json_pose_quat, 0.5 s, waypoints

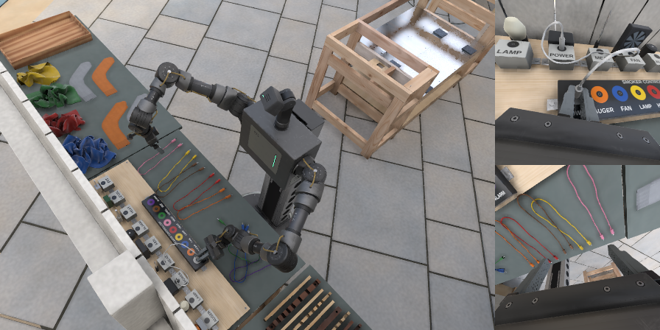R 465 -428 245, -34 6 -94, -18 -98 0, 110. L 611 142 66, 81 -18 -56, -22 -98 0, 12. Base. Camera 923 641 1745, -41 -38 -83, -77 63 9
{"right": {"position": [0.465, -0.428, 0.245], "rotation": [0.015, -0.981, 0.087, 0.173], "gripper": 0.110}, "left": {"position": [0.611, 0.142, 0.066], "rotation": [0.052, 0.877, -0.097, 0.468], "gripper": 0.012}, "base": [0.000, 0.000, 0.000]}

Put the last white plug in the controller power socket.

{"right": {"position": [0.465, -0.429, 0.245]}, "left": {"position": [0.611, 0.140, 0.067], "rotation": [0.052, 0.877, -0.098, 0.468], "gripper": 0.027}}
